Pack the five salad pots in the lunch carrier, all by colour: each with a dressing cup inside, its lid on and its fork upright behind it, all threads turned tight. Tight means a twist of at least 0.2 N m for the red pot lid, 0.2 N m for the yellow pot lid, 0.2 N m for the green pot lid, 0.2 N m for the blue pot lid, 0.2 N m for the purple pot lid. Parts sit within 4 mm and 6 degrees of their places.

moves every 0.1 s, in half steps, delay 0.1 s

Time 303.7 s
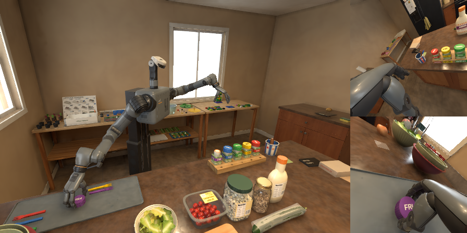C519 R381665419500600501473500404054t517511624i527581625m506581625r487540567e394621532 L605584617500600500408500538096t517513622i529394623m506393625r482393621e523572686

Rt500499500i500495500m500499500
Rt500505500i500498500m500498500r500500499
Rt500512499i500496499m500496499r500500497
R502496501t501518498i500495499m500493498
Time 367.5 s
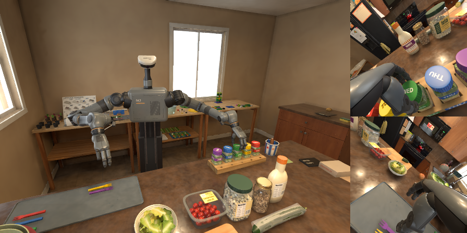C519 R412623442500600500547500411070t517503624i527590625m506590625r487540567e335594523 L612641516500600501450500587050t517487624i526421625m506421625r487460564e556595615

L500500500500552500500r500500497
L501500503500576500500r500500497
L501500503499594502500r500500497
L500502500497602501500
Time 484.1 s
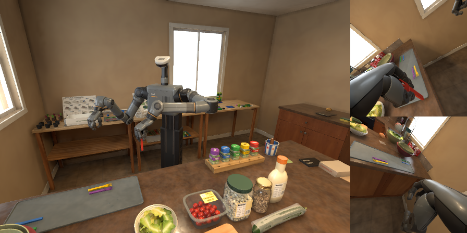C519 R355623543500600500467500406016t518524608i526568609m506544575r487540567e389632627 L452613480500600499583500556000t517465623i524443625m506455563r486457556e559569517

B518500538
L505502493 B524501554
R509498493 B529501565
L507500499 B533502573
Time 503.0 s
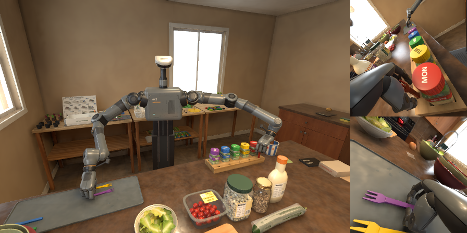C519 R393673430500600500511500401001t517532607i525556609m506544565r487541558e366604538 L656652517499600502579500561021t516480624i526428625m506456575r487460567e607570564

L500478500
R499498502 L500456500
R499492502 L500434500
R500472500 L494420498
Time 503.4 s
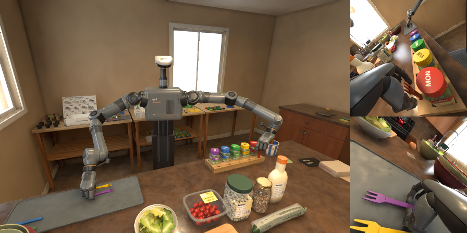C519 R393673431500600501511501401001t517532607i525556609m506544565r487541558e363597536 L656646517499600502579499561021t516480624i526428625m506456575r487460567e608566566

R504444500501500498500 L483418493
R524422505504502484500 L462426482500498500500
R551416512511506463500 L430444469500496500500
R578416521514510445500 L400456459500494500500
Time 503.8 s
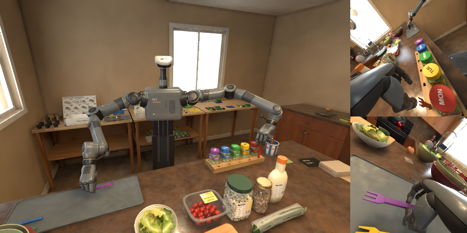C519 R396660431508600503510502401001t517532607i525556609m506544565r487541558e361592536 L650630514500600502579499562021t516480624i526428625m506456575r487460567e607554572

R595422526516514433500e489470506 L383464452500494500500
R603428529518524423500 L377466448499494502500
R604430532518536414500 L375466447499492502500
R599436532513546415500e490510546 L382468450499492502500
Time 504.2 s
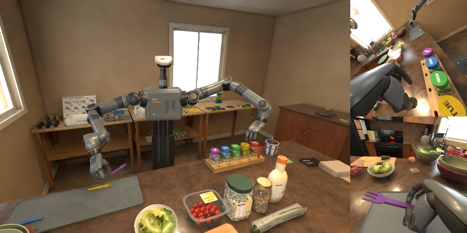C519 R421642438563577508495514401001t517532607i525556609m506544565r487541558e357586541 L622621501500600502575499566021t516480624i526428625m506456575r487460567e601538581

R593444531508550423500e500546558 L393470456499494502500
R589450532503550430500e525608575 L404472461499494502500
R582454531497550438500e562654586 L413474464500494500500
R575458528493548449500e600666584 L421478466500494500500
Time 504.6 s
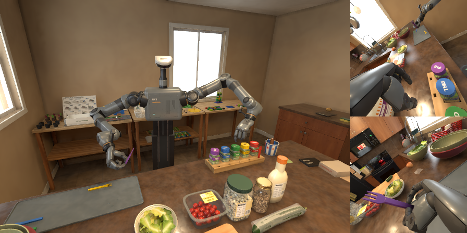C519 R441629445591537481470527408001t517532607i525556609m506544565r487541558e362605556 L601615492500600502571499570021t516480624i526428625m506456575r487460567e599534583

R572460525490548457500e631656575 L427480468500494500500
R576458525489548463500e662636568 L423480466497494501500
R584454526488550467500e688612559 L416478463497494501500
R589450526488550471500e696578550 L409476463500492500500
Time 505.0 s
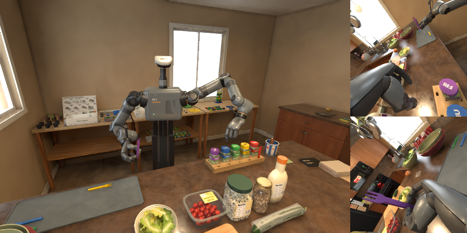C519 R455620448587512452451531419001t517532607i525556609m506544565r487541558e384629568 L587611485500600502569499573021t516480624i526428625m506456575r487460567e599534583

R583452523492542484500t500503499i500496497r500501499e654542526 L397472460500492500500
R572456521496530494500e594518497 L384468457497490501500
R540474512498516499500e539508488 L373466457497488501500
R512490503 L368464459500488500500e528588431
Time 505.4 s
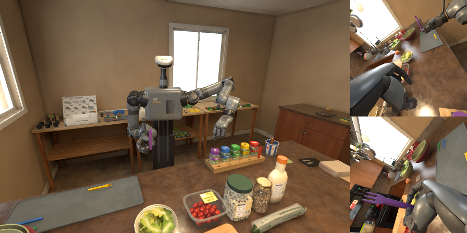C519 R471610453570501429433533434001t517532607i525556609m506544565r487542558e417640573 L561604475500600501563499578021t516480624i526428625m506456575r487460567e604544575

L368464459500490500500e520598409
L370466460498490499500e499590385
L374466459498488499500
L371466460497490501500
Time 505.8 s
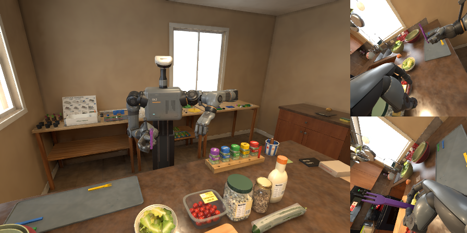C519 R471610453570501429433533434001t517532607i525556608m506544565r487542557e417640573 L533597465500600501557499582021t516480624i526428625m506456575r487460567e605563552

L371466460499492502500
L369466462500492500500
L369466462498492499500
L371466462498492499500
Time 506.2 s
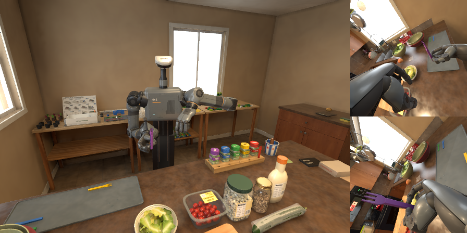C519 R471610453570501429433533434001t517532607i525556608m506544565r487542557e417640573 L505589456500600501552499586021t516480624i526428625m506456575r487460567e590568524

L378468465499492502500
L385474468499494502500
L411496474497496501500e427484451
L438520481497496501500
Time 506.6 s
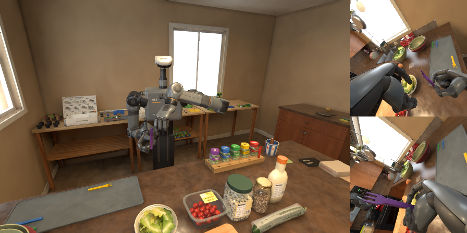C519 R471610453570501429433533434001t517532607i525556608m506544565r487542557e417640573 L482585449501600501548499588021t516480624i526428625m506456575r487460567e571565508

L470544490
L491558496
L501544498
hold
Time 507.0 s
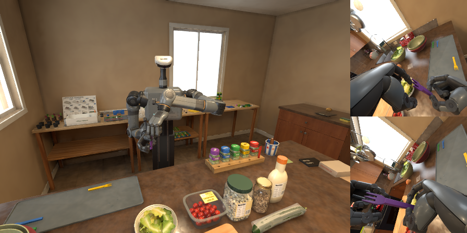C519 R471610453570501429433533434001t517532607i525556608m506544565r487542557e417640573 L478594447500600500547500588021t516480624i526428625m506456575r487460567e568569507

L500502500500500500500
hold
hold
hold
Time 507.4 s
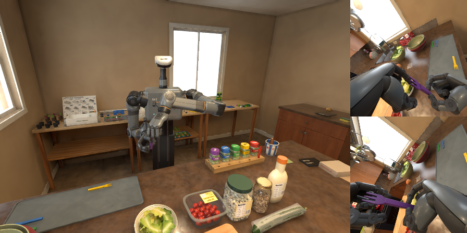C519 R471610453570500429433533434001t517532607i525556608m506544565r487542557e417640573 L477595447500600500547500588021t516480624i526428625m506456575r487460567e568569507

hold
L503498499
hold
hold
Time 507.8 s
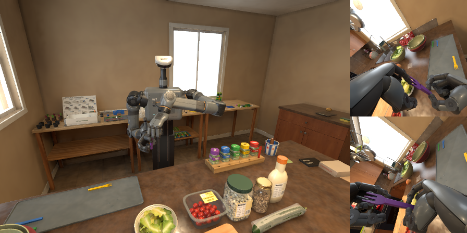C519 R471610453570501429433533434001t517532607i525556608m506544565r487542557e417640573 L478595447500600500547500588021t516480624i526428625m506456575r487460567e569569507

hold
R514504486500516496500 Lt500493500i499506500
R528506473499528491500t501504499m500501499
R535504471499520493500e569502479 Lt500493500i499506500
R530500475m500501499r500501499e518502466 Lt500495500i499507500
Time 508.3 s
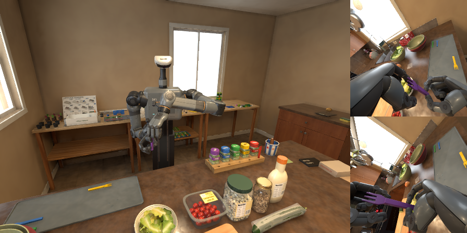C519 R474611449561498421427536442001t517532607i525556609m506545565r487542557e429641571 L478594447500600500547500588013t516474624i525433625m506456575r487460567e568569507

R512500486e497502475 Lt500495500i499506500
Re496500490 Lt500494500i499507500
R496500500 Lt500494499i499507499
Lt500494499i499507499
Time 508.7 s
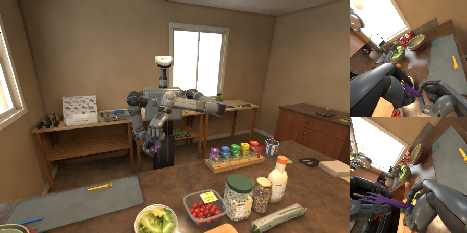C519 R476611446560497420426536443002t517533607i525556609m506545564r486543557e429641568 L478595447500600500547500588003t517468624i525440626m506456575r487460567e568569507

Lt500496500i499503500
Lt501496499i500505498m500500499
R500500500 Lt501492497i499509496m500500497r500500497
hold
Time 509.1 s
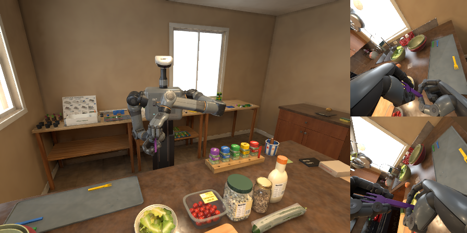C519 R477611446560497420426536443002t517533607i525556608m506545564r486543557e429641568 L478594447500600500547500588000t516466624i524442626m506456575r487460567e568569507

Lt501491497i499509497m500500497r500500497
Lt502491498m500500497r500500497
Lm500500497r500500497
Lm500500497r500500497
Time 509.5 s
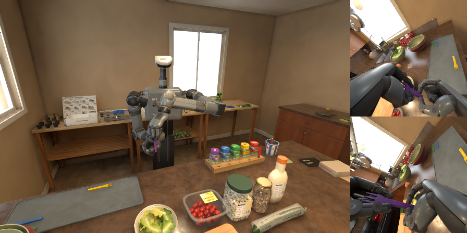C519 R477610446560497420426536443002t517532607i525556608m506545564r486543557e429641568 L478595447500600500547500588000t516465623i524443625m506456570r487460562e568569507

hold
Lm500500497r500500497
hold
hold
Rt501502500i500498499 Lt503488496i499514495m500499498r500499499
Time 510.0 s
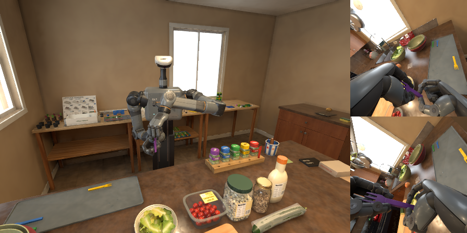C519 R477611446560497420426536443002t517532607i525556608m506545564r486543557e429641568 L478595447500600500547500588000t516465624i524443625m506456567r487460559e568569507

Rt501500500i500499500 Lt503484495i499517493m500499498
Rt500499500i500501500 Lm500499498
Rt500498500i500502500 Lr500499499
Rt500498500i500503500
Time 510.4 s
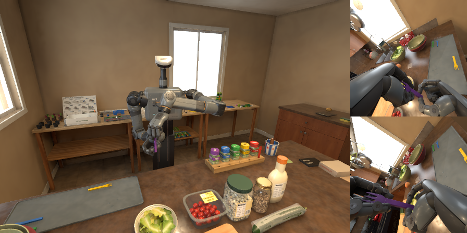C519 R477611446560497420426536443003t517531608i525556609m506545564r486543557e429641568 L478595447500600500547500588000t515464623i524443625m506455564r487459558e568569507

Rt500497500i500503500
Rt500493501i501508500m500499504r500498504
Rt500493501m500500506r500498506
Rt501497500m500500506r500498507
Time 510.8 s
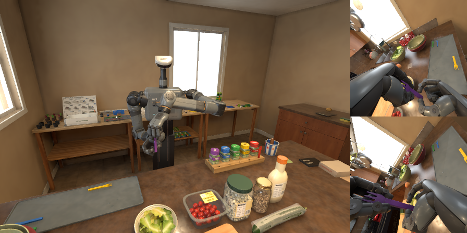C519 R477611446560497420426536443009t517527608i525560609m506545565r486543557e429641568 L478595447500600500547500588000t515464623i524443625m506455564r487458557e568569507

Rt500502499m500500506r500499505
R499500502t500503499i500501500r500499504
R496500505m500499504 Lt506485495r500499500
R490500513r500500502
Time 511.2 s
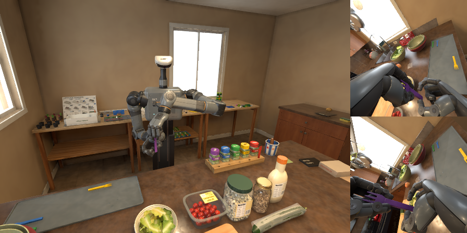C519 R477611446560497420426536443013t517525608i526566609m506544573r487540565e429641568 L478595447500600500547500588000t515464623i524443625m506455564r487458557e568569507

R483500526
R474502537
R466502547e469494550
R451512536506494507500e444492537 L514504508
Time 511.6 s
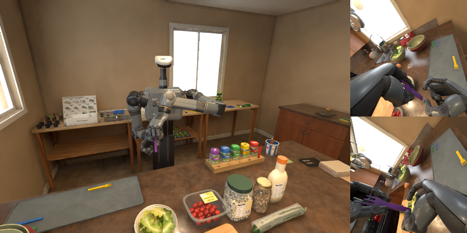C519 R472611452560497420426536443012t517526607i526566609m506544575r487540567e424640576 L478595447500600500547500588000t516464623i524443625m506455564r486457557e568569507

R430532508517482518500e403490506 L541514515500504500500
R412548483524468531500e353476473 L569524522500506500500
R402554475528458542500e312448452 L591532526502508501500
R398554474531452551500e311416444 L602534531502510501500
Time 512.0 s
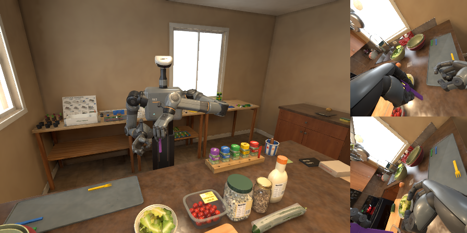C519 R459617454569513429430532437013t517526607i526566609m506544575r487540567e405638576 L486597450500600500549500587000t516464623i524443625m506455564r486457557e576571512

R398554474532448559500e350408445 L605534534503512499500
R402554475531444567500e392412443 L604532536503512499500
R402558475525438575500e400392433 L610536536502514501500
R399562472521434582500 L617538537502514501500
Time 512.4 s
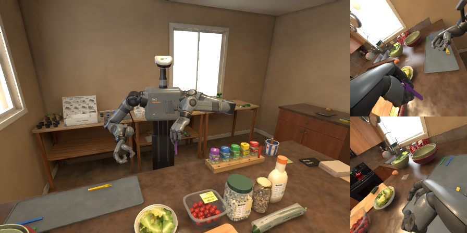C519 R438631449575557465446521419013t517526607i526566609m506544575r487540567e373620563 L507604458500600501556499583000t516464623i524443625m506455564r486457557e594572529

R395564472514436583500 L619540538503516499500
R394566474506440580500 L616540539503516499500
R395570477499446571500 L616538539503516499500e525438597
R402570481495452561500 L616538539502516501500
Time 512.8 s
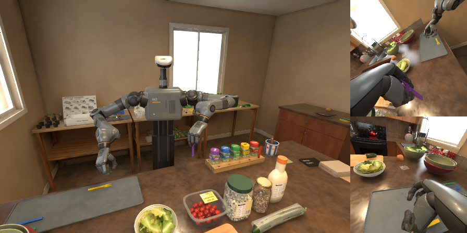C519 R411648443530595501486506401013t517526607i526566609m506544575r487540567e358593547 L535614468500600502566498575000t516464623i524443625m506455564r486457557e606562558

R425566487493464545500 L618538539502514501500
R452558491492476529500 L615538541503514499500
R477536497496488516500 L609538545503514499500
L599542549502512501500
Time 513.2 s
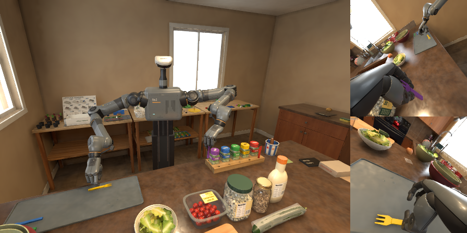C519 R397660441503600500508500400013t517526607i526566609m506544575r487540567e358593546 L557621476500600503572498569000t516464623i524443625m506455564r486457557e606552570

L574552545500510500500
R502500501 L547562539501508498500
L522566524
L508558507
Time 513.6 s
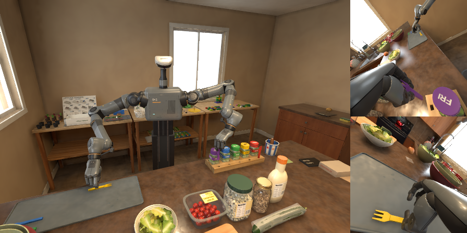C519 R396661441500600500509500400013t517526607i526566609m506544575r487540567e358593546 L573632486500600503577498564000t516464623i524443625m506455564r486457557e604545576

L500536500
hold
hold
hold
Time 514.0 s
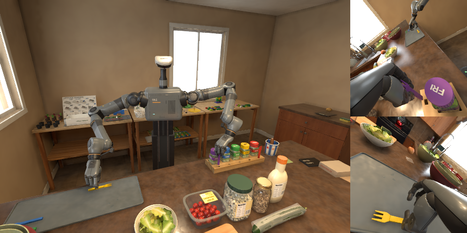C519 R396662440500600500509500400013t517526607i526566609m506544575r487540567e358594546 L574640487501600504577497563000t516464623i524443625m506455564r486457557e605549575

hold
hold
hold
hold
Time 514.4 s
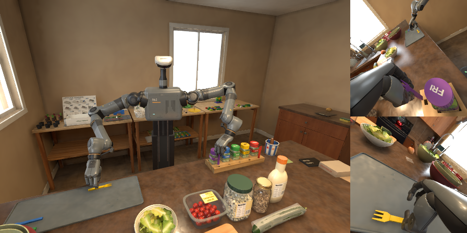C519 R396661441500600500509500400013t517526607i526566609m506544575r487540567e358594546 L574640487501600504577497563000t516464623i524443625m506455564r486457557e605549575

Lt506484495i498517493
L497500501
hold
R500504500 L501500503
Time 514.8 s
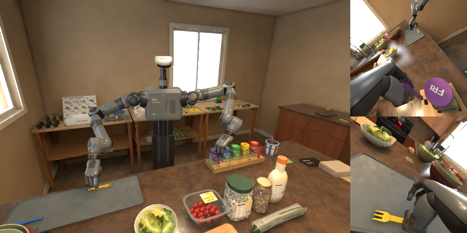C519 R396661441500600500509500400013t517526607i526566609m506544575r487540567e358594546 L574640487501600504577497563000t516464624i524443625m506455564r486457557e605549575

R497526501500504500500 L508504507500502504500
R497546503500506500500 L511510511500502506500
R499550502 L513516512498502506500
R501542498500502500500 L511518509498502506500
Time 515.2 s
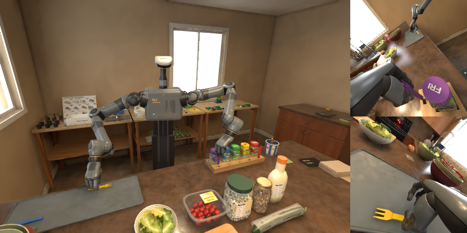C519 R395668441500600500507500400013t517526607i526566609m506544575r487540567e360599546 L575641488498600503578500562000t517465624i524443625m506455564r486457557e605549575

R502524494 L507516505
R505510489 L500512500
R504508484 L498510495
R505508483t501499502 L497510492
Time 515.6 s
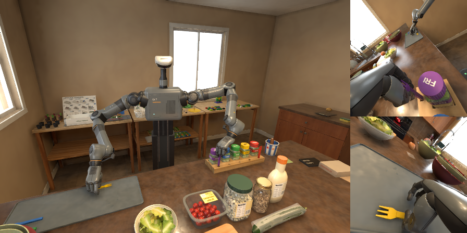C519 R396671439500600500506500400012t517527606i526566609m506544575r487540567e362601544 L576644490496600502579502562000t517465624i524443625m506455564r486457557e606551575

R505508483 L497510492
R506506485 L499514497
R504494491 L500514500
R498478495t500499502
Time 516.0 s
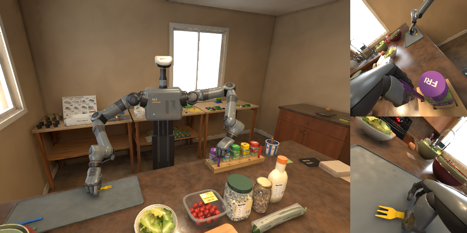C519 R397671437500600500506500400012t517527607i526566609m506544575r487540567e363602542 L576645489496600502579502562000t517465624i524443625m506455564r486457557e606552574

R481470499499498502500
R466474503500496500500t500501500
R459482505500496500500t500501499
R459488505
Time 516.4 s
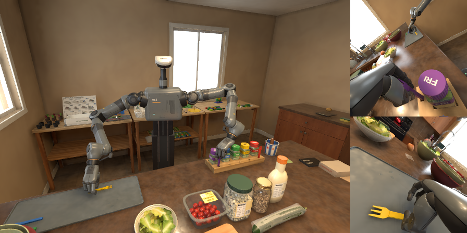C519 R392666436500600500508500400013t517526608i526566609m506544575r487540567e360596543 L576646488496600502579502562000t517465624i524443625m506455564r486457557e606552574

R473496502500498500500
hold
hold
R500498500
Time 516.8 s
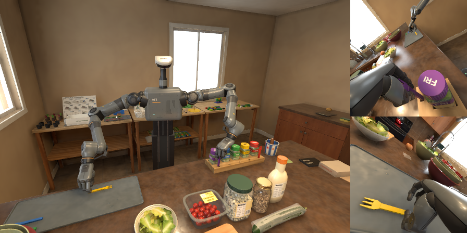C519 R388665437500600500509500400012t517527608i526566609m506544575r487540567e359594544 L576646488496600502579502562000t517465624i524443625m506455564r486457557e606552574

R499502502 L499500502
R498522504500502500500 L491486496
R500542506500504500500 L485470489
R500546506 L487474490
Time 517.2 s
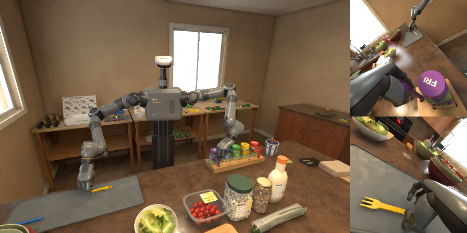C519 R388667437500600500509500400012t517527608i526566609m506544575r487540567e359595544 L575645488496600502579502562000t517465624i524443625m506455564r486457557e606552574

R498538504
R499520502
hold
R500510500i500500501
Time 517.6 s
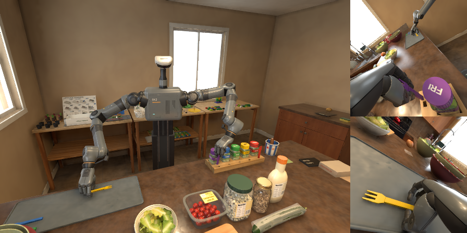C519 R387673438500600500507500400012t517527607i526566608m506544575r487540567e361599544 L574642487496600502579502562000t517465624i524443625m506455564r486457557e606551574

Rt500499501
hold
hold
Rt500499502i500501501 L499500497
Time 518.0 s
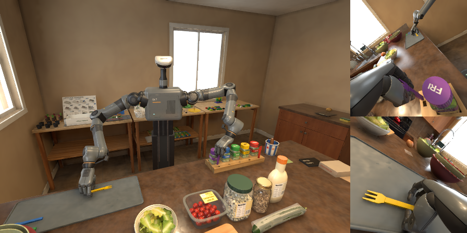C519 R388673438500600500507500400011t517527607i526565608m506544575r487540567e361599544 L574642487496600502579502562000t517465624i524443625m506455564r486457557e606551574

R499510502502500501500 L500500496
hold
Ri500502501 Lt504484495
hold
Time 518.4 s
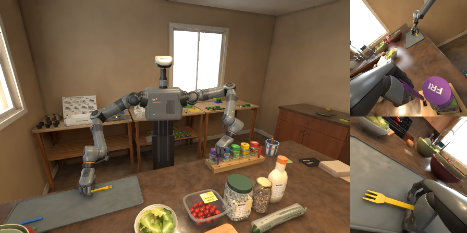C519 R388673438500600500507500400011t517527607i526565609m506544575r487540567e361599544 L574642487496600502579502562000t517465624i524443625m506455564r486457557e606551574

Ri500502502
R500508500t500498502 L501502503497500501500
R500504500e498492499 L510506508492502503500
R499502502t500498502 L514510514490500503500
